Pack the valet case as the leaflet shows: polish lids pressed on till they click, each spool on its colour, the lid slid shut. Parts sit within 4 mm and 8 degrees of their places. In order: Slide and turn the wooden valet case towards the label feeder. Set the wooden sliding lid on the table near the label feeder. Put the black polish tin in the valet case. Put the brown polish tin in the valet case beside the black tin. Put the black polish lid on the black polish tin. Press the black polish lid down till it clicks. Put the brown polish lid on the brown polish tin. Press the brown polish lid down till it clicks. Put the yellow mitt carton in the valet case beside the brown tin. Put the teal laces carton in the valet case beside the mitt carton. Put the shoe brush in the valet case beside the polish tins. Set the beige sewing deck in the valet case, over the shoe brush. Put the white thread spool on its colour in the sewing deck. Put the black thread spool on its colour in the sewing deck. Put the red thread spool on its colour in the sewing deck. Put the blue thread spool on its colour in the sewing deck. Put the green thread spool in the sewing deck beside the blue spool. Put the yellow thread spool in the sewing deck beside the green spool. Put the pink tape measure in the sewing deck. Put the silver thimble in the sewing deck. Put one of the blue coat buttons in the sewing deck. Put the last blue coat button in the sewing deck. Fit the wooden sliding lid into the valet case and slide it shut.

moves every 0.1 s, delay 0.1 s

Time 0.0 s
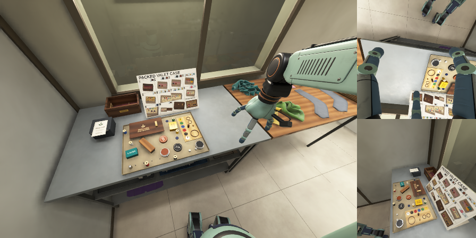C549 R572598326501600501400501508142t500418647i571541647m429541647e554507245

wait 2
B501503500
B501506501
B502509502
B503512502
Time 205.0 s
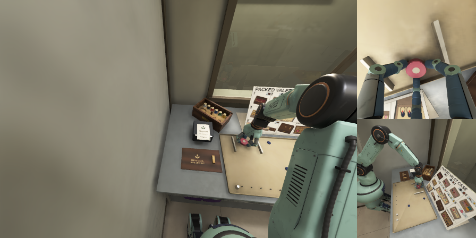C549 R600658344500600500450500586042t500470646i524514647m475515647e575535288

Rt500502499i495497498m504497498
Rt500506498i491495496m508495497
Rt500509496i488493494m511493495
R500493500
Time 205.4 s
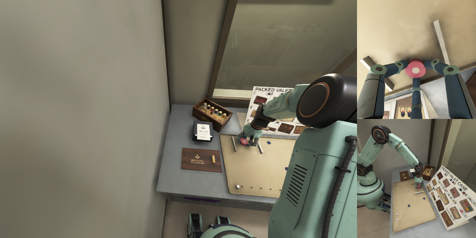C549 R600658344500600500450500586039t500471646i523513647m476514647e575535288

R500479500
R498466502i490494496
R494456505
R486457514501501501500
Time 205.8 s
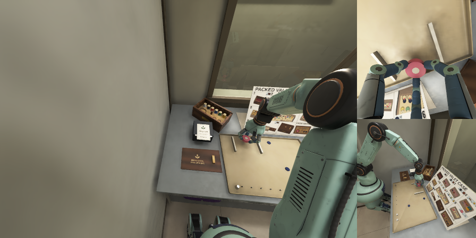C549 R600647345500600500450500586038t500471646i522513646m476513646e574531284

R476468525502502502500
R468482533502503502500
R464491537503503503500
R463497537503503503500
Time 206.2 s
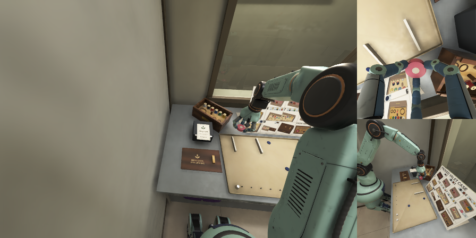C549 R588635357498600503453496588038t500472646i522513646m476513646e568528282

R463499538503503503500
R463499538504503503500
R463499538504503503500
R463498538504503503500
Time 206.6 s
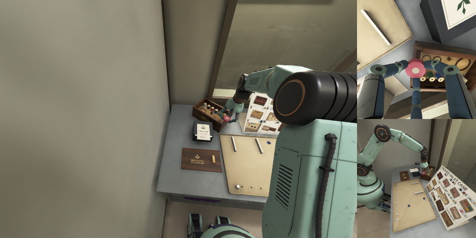C549 R572634373494600508457490590038t500472646i522513646m476513646e563533290

R463498538503503503500
R463499537503503503500
R463499537504503503500
R466500535504502503500
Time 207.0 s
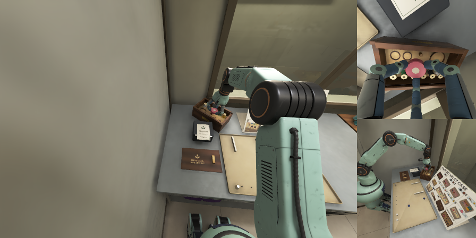C549 R555633390491599512462485591038t500472646i522513646m476513646e557543299

R471501530503502503500
R479505522502502502500
R488510512502501501500
R496510505
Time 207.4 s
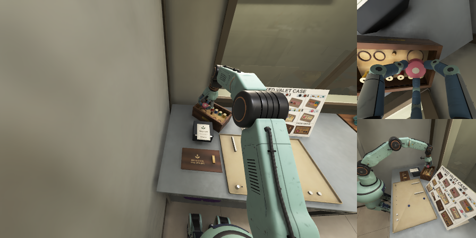C549 R543635401488598516465481592038t500472646i522513646m476513646e553555306

R499504501i491493497m511495496
hold
hold
hold
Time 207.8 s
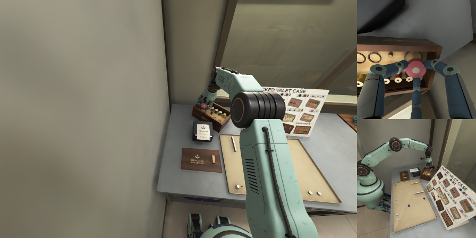C549 R543637402488598517465480592038t500472646i523513647m477514646e552556307

Ri489493495
hold
hold
R500512500500500501500
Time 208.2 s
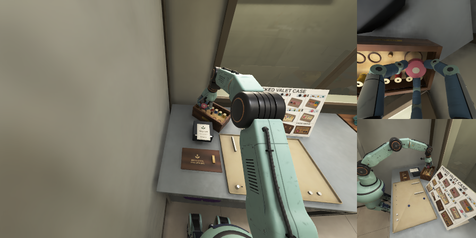C549 R543637402488598517465480592038t500472646i523512647m477514646e552556307

R500523500500500502500
R500524500500500502500i489494496m509493496
R500517500
R500509500
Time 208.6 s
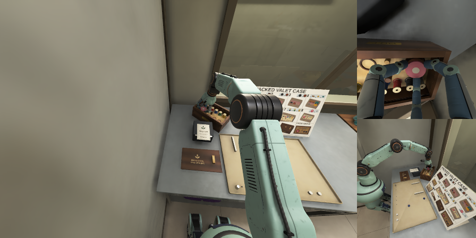C549 R543645402485597517466479592038t500472646i523513647m477513646e553559308

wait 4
Rt500504499i495497498m505497498
Rt500499500i499500500m501500500
Rt500498500i502501500m498501500
Rt500496500i504502500m497502500
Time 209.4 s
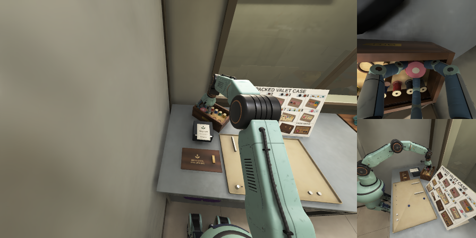C549 R543646402485597517466479592039t500471646i523513647m476514646e553560309

Rt500496500m497502500
hold
Rt500499500
Rt500502500m498500500
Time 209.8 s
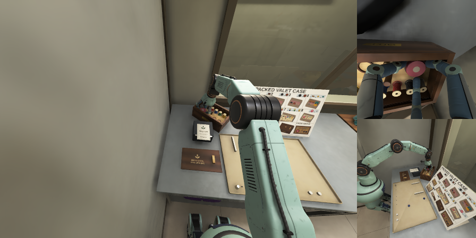C549 R543646402485597517466479592048t500466646i527515647m473516647e553560309

R500493500t500502500m499500500
R500482500
R500473500t500499500i502502500m499501500
R500469500
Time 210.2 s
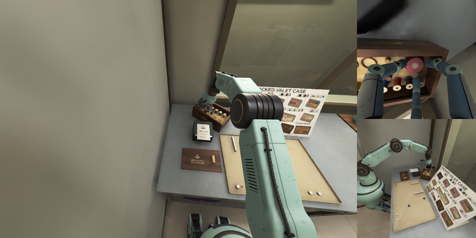C549 R543641402485597517466479592047t500468646i527515647m472516647e553558308

R500473500
R500481500t500499501
R499489500
R499495500
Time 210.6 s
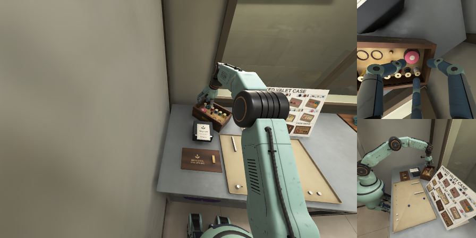C549 R543631402485597517466479592051t500467646i529517647m471517647e553554306

R500499500
hold
hold
B496499500
B484497500
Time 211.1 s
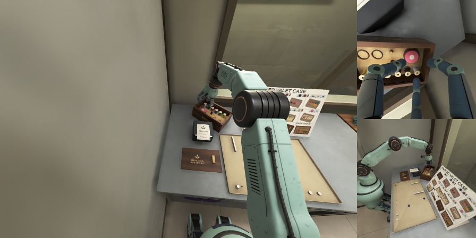C549 R543630402485597517466479592051t500466647i529517647m471517647e553554306

B468495500
B456493500
B452492500
B456493500
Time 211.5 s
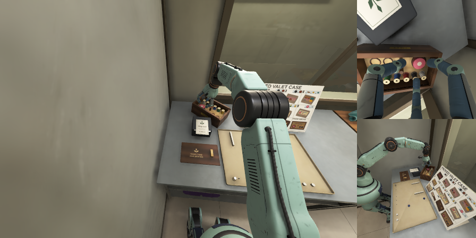C549 R543630402485598517466479592051t500466647i529517647m471517647e553554306

B468495500
B484497500
hold
hold
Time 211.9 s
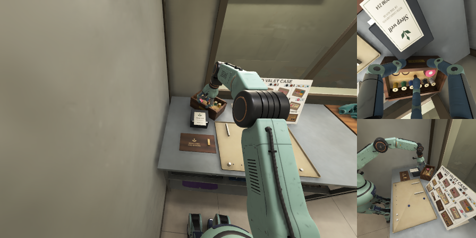C549 R543629403485597517466478591051t500466647i529517647m471517647e553554307

hold
hold
hold
hold
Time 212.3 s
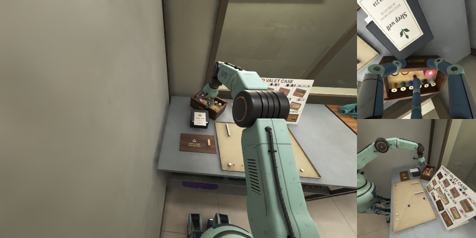C549 R543630402485597517466479592051t500466647i529517647m471517647e553554306

hold
R502492492500499499500t500509500i492495500m507496500
R505486481500497499500t500503499i497498499m503498499
R509493466499494498500t500506498i492495498m507496498
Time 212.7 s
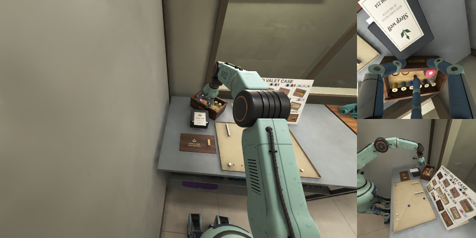C549 R543629401486598517465479591048t500468647i528516647m472516647e553552304

R512506454499492497500t500506500i495497500m504498500
R514511449499490497500t500504501i497498501
R514511448498490497500t500503501i497498501m502499501
R514511448497491497500t500503500i497498500m503498500
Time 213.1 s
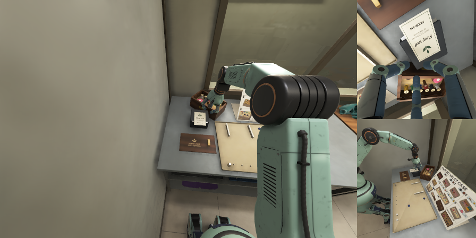C549 R548629383487598515454481587033t500476647i521512647m478513646e554535293

R513511448498491497500t500503499i496498498m503498499
R513512448498490497500t500507497i492496496m507496497
R514512448497490497500t500501499i498499499m501499499
R514512448497491497500t500503499i496497499m504498499
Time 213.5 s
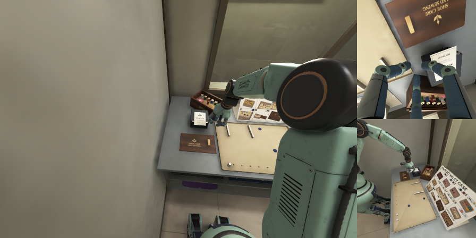C549 R554635360490599512441485579025t500479646i517510645m482511645e556524280

R514512447497491497500t500505499i494496498m506496498
R514511449498491497500t500506498i492495497m508496497
R514511449498490497500t500497502i505503502m497502502
R513511449497490497500
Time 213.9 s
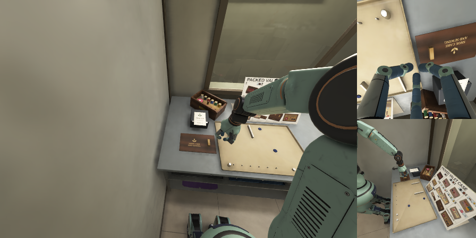C549 R561640336493599508430489570011t500485644i510506643m488507643e557517270

R513511451497491498500
R512512456498492498500
R510512463498493498500t500499500
R506513477
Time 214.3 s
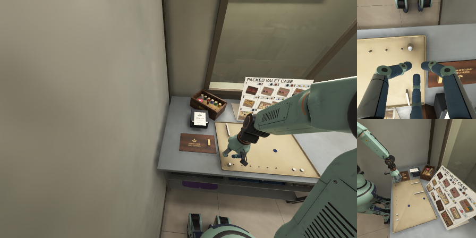C549 R566645315495600504420493560025t500480647i518510646m483510646e558513262

R502513490499498499500
R501508497
R500502500499500500500
R500500500
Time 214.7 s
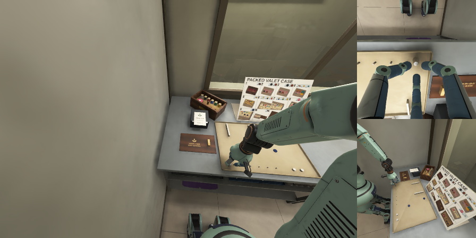C549 R568650308496600503417495556026t500479646i518510646m482510646e559513262

hold
hold
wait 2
R500509500
R500518500
